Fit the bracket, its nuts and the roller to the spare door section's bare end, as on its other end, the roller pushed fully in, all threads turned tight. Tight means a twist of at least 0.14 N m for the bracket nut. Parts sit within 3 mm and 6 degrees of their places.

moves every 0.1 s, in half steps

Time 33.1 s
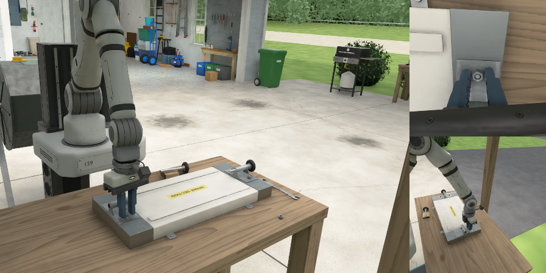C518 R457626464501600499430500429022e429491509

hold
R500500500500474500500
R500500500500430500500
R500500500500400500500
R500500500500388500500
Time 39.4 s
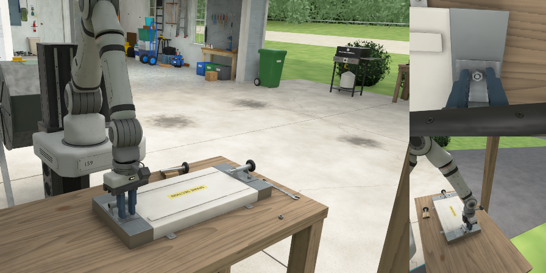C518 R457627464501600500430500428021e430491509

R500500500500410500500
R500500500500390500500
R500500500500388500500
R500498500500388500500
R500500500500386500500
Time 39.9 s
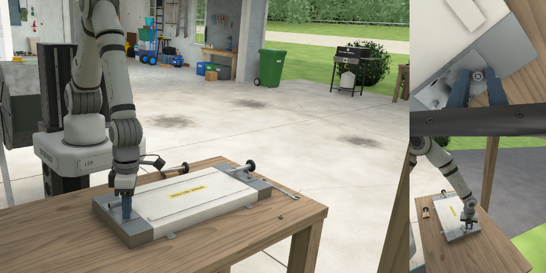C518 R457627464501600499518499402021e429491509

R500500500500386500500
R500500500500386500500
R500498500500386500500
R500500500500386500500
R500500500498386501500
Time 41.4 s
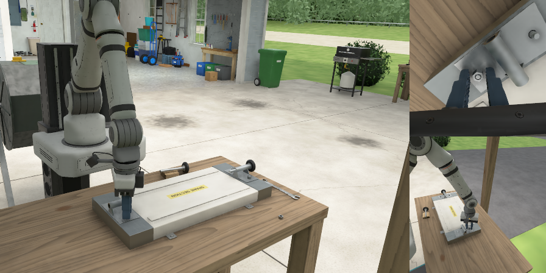C518 R457627464500600500484500599021e430491509

R500500500500476500500
hold
R500498500500500500486
hold
hold
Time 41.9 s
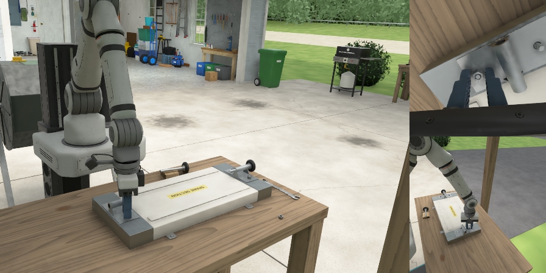C518 R457627464500600500473500596015e430491509

hold
R500500500
hold
R500500500499508498500
R500500500500546500500
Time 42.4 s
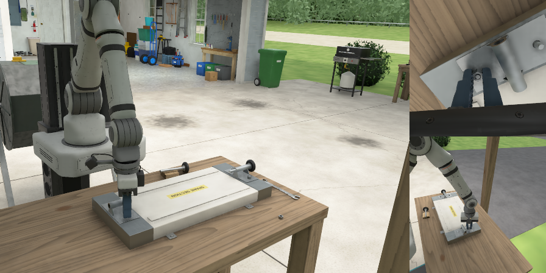C518 R457627464501600500479500598012e429491509

R500500500500588500500
R500500500500610500500
R500500500500614500500
R500500500500614500500
R500500500500612500500
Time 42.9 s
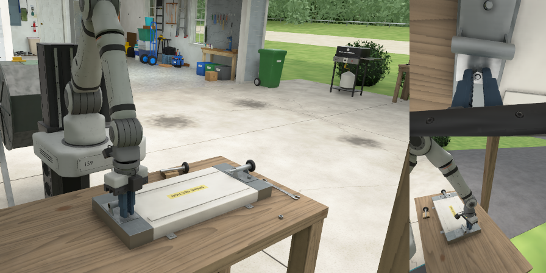C518 R457627464500600500571500570012e430491509

R500500500500612500500
R500500500500614500500
R500500500500614500500
R500500500500614500500
R499500498500614500500
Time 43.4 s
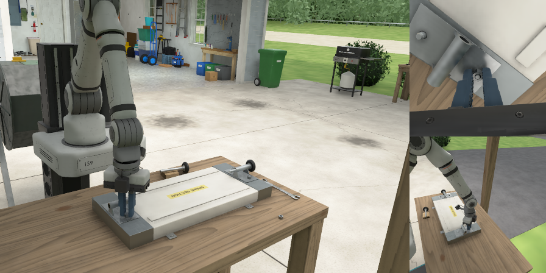C518 R457627464500600500599500484012e430491509

R499500498500614500500
R497500499499614498500
R497500499499614498500
R497500499500614500500
R497500499500612500500
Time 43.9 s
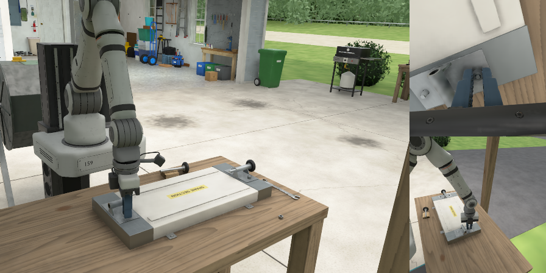C518 R457627464501600500525500403012e430491509

R497500499500612500500
R498500501500614500500
R498500501500614500500
R498500501500606500500
R498500501500568500500
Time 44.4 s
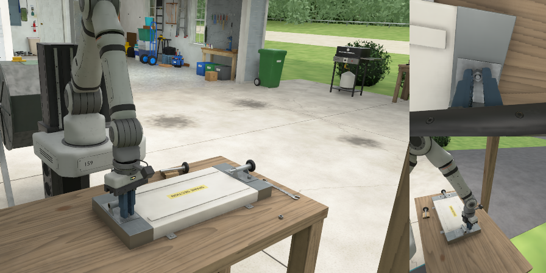C518 R457627464501600499433500426012e430491509

hold
hold
hold
R498500501500500500510
R498500501500500500509
hold
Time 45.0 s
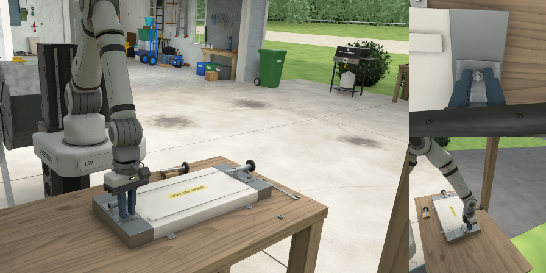C518 R457627464501600499430500429021e429491509

hold
R500500500500474500500
R500500500500430500500
R500500500500398500500
R500500500500388500500
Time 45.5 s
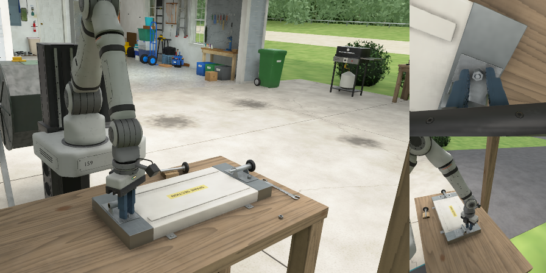C518 R457627464501600500467500406021e430491509

R500500500500386500500
R500500500498386501500
R500498500498386501500
R500498500500386500500
R500500500501386502500
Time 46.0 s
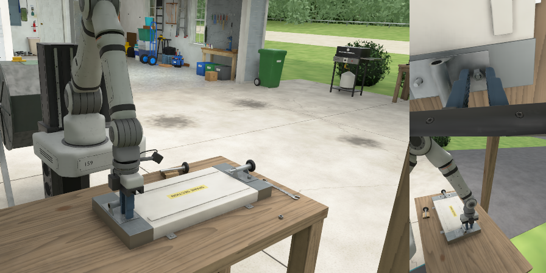C518 R457627464501600499565499424021e429491509

R500500500500388500500
R500500500500388500500
R498500501500386500500
R500500500500386500500
R500500500500386500500
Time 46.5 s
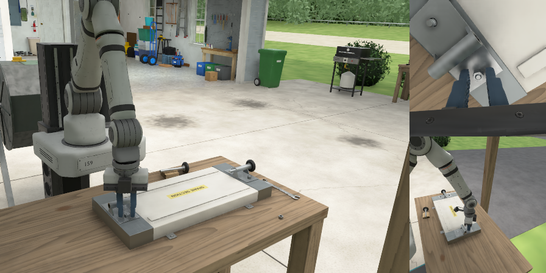C518 R457627464501600500598499518021e430492508

R500500500498386501500
R500500500498386501500
R500498500500386500500
R500498500501388502500
R500500500500388500500
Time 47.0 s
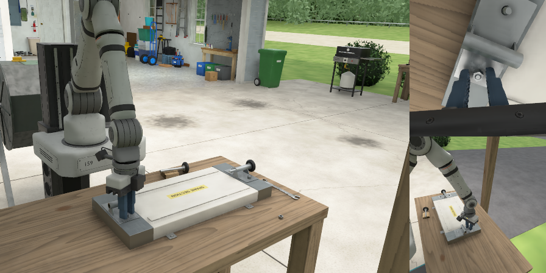C518 R457627464501600500534500594021e430491509

R500500500500386500500
R498500501500410500500
R500500500500456500500
R500500500
hold
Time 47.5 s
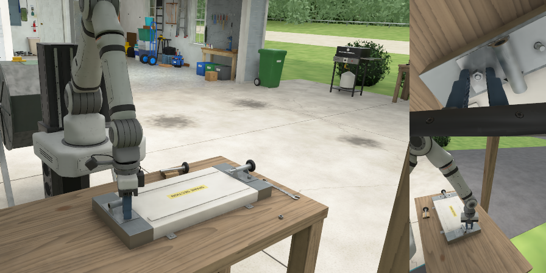C518 R457627464501600500473500596021e430492508

R498498501500500500486
hold
R500500500
hold
hold
hold
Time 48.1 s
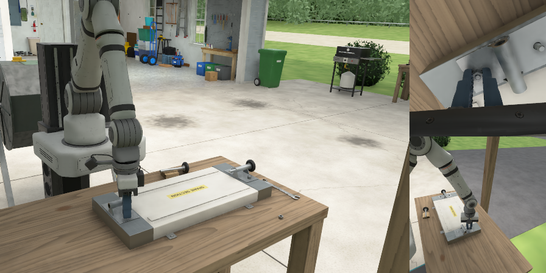C518 R457627464501600500473500596012e429492508

R500500500500526500500
R500500500500570500500
R500500500500602500500
R500500500500612500500
R500500500500612500500
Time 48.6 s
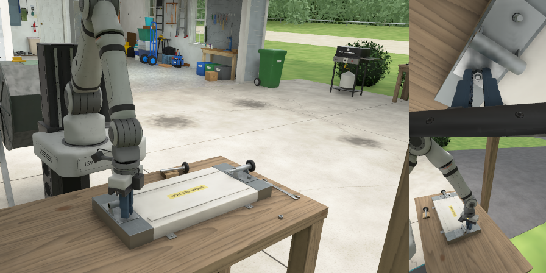C518 R457627464501600500536500593012e429491509

R500500500500612500500
R500500500500614500500
R500500500500614500500
R499500498500614500500
R499500498500614500500
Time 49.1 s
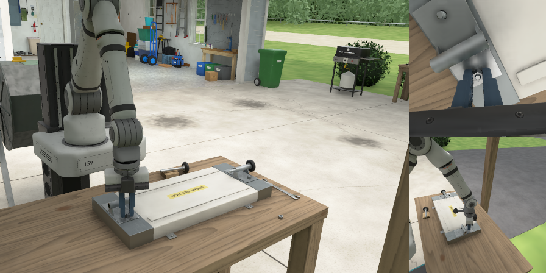C518 R457627464500600499597500526012e430491509

R499500498500614500500
R499500498500614500500
R499500498500614500500
R497500499500614500500
R497500499500614500500
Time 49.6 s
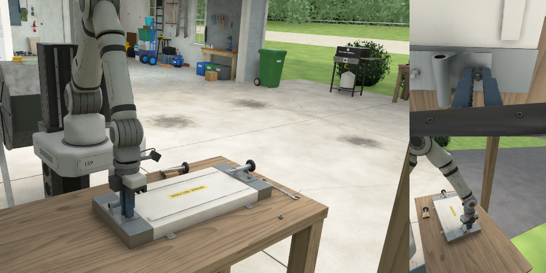C518 R457627464500600500562500422012e430492509

R497500499500612500500
R497500499500612500500
R497500499500614500500
R497500499500614500500
R497500499500614500500
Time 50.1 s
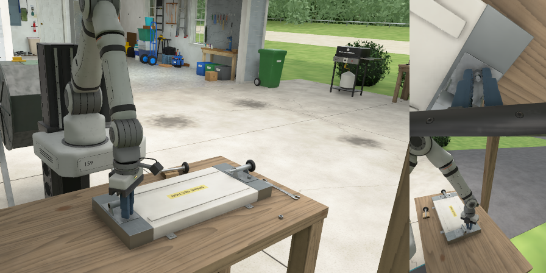C518 R457627464501600500464500407012e430492508

R498500501500588500500
R498500501500544500500
hold
hold
R498500501500500500510
